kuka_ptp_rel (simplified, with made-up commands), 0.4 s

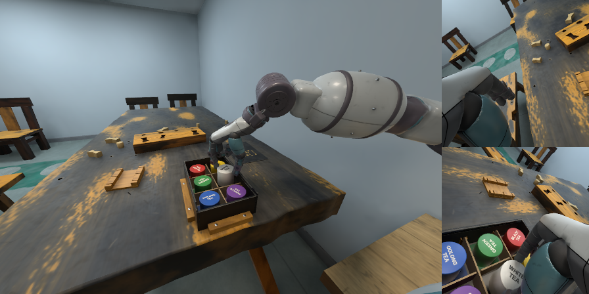R joints -5 100 58 132 91 -66 30, 569 -291 1073, -1 0 -100, 91 40 0, 31, tips 21 23 153, 21 93 155, 9 55 79. L joints 150 58 -74 111 87 -99 53, 649 251 1286, 0 0 -100, -100 0 0, 119, tips 21 14 152, 30 -130 154, 6 -130 154. Torso joints 339. Base. Head -34 24. Camera 239 -51 1324, 76 -51 -41, -56 -83 0

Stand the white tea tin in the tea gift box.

R: PTP_REL {A1 -0.26, A2 -0.16, A3 -0.31, A4 0.22, A5 -0.53, A6 0.34, A7 0.12}
R: GRIP(16.2)
